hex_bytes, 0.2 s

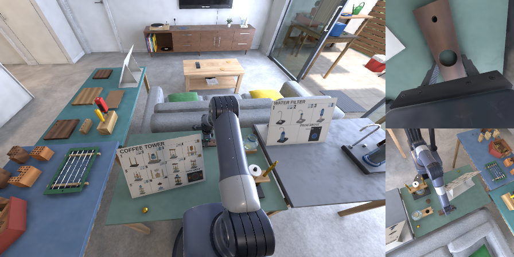R 90 829 604, 0 100 0, -3 0 100, 58. Base. Camera 845, 0 75 66, 100 0 0

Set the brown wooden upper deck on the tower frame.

7CA7CD67E80080080090F800800800
